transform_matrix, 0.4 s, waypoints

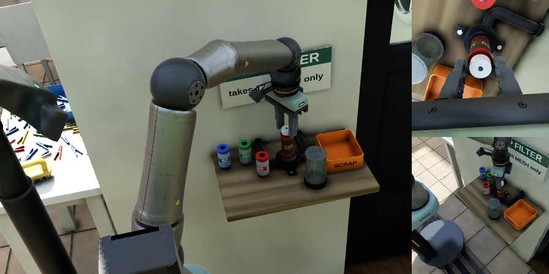R 356 -375 125, 0 0 -100, 90 43 0, 37. Camera -626 -105 952, 77 -5 -63, -16 -98 -13
matrix: -0.434 0.901 0.003 0.356 0.901 0.434 0.002 -0.375 0.000 0.003 -1.000 0.125; gripper: 0.037

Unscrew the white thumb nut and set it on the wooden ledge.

matrix: -0.185 0.983 0.002 0.356 0.983 0.185 0.001 -0.375 0.000 0.002 -1.000 0.125; gripper: 0.000
